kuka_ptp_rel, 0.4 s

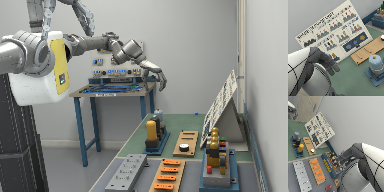R joints 156 134 -97 120 -65 107 -173, 264 -422 522, 0 0 -100, 94 34 0, 104, tips 9 -10 133, 25 112 135, 7 113 135, -11 113 131. L joints 58 77 -71 144 41 -64 77, 515 197 208, -2 -7 -100, -96 28 0, 54, tips 13 -15 134, 26 -85 135, 7 -86 135, -11 -44 71. Torso joints 810. Base. Camera 464 -1282 535, 0 97 -24, 100 -2 -8

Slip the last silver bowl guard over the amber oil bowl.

R: PTP_REL {A1 -0.02, A2 0.00, A3 -0.06, A4 -0.02, A5 -0.03, A6 -0.04, A7 -0.04}
L: PTP_REL {A1 -12.90, A2 0.20, A3 -2.96, A4 -4.23, A5 -11.25, A6 13.34, A7 -7.34}
L: GRIP(54.5)
